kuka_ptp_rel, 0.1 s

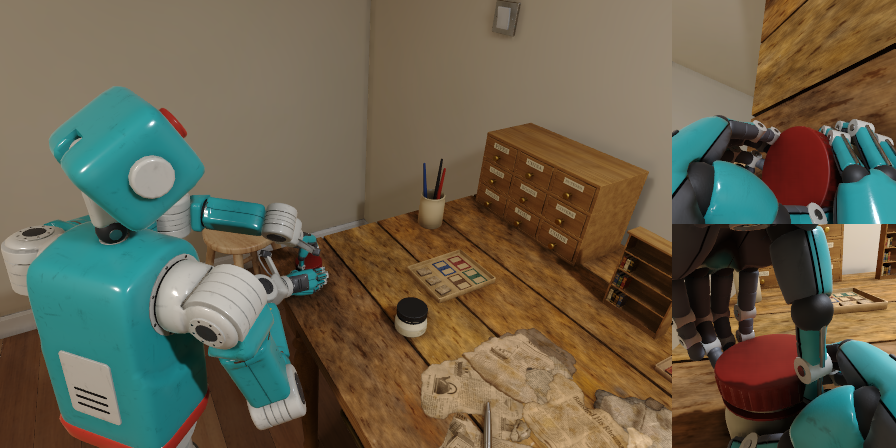R joints 13 12 -32 111 -48 -69 127, 410 -112 781, 85 23 -48, 33 -94 13, 51, tips 12 2 82, 13 62 83, 3 63 83, -8 62 81, -18 59 72. L joints 90 -7 -93 71 47 -75 77, 407 -112 808, 0 1 -100, -99 12 1, 49, tips 12 -4 83, 12 -64 83, 1 -63 83, -9 -58 81, -19 -60 71. Torso joints 251. Camera -308 -426 1403, 80 28 -54, 32 -95 -1

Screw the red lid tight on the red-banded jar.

R: GRIP(36.1)
L: PTP_REL {A1 -0.13, A2 1.50, A3 0.29, A4 0.64, A5 1.33, A6 3.48, A7 -5.84}
L: GRIP(34.0)
L: SET_ring({ring_x 0.1, ring_y -3.4, ring_z 0.1})
